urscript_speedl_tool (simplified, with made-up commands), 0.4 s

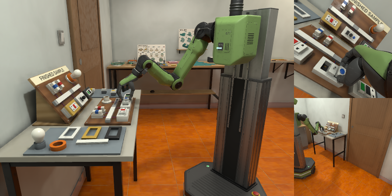R -119 334 1140, -2 100 0, -100 -2 -1, 26, tips 16 28 124, 23 68 125, 7 68 125, -11 43 56. Base. Camera 1200, 0 28 96, 100 1 0

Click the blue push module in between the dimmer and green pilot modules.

speedl(in_tool([-0.002, 0.000, 0.037, 0.01, 0.01, -0.01]), a=5)
rq_move(226)
set_thumb([0.000, -0.003, 0.004])
set_index([0.000, 0.000, 0.000])
set_middle([0.000, 0.000, 0.000])
set_ring([0.000, 0.000, 0.000])
set_base([0.000, 0.000, 0.000])
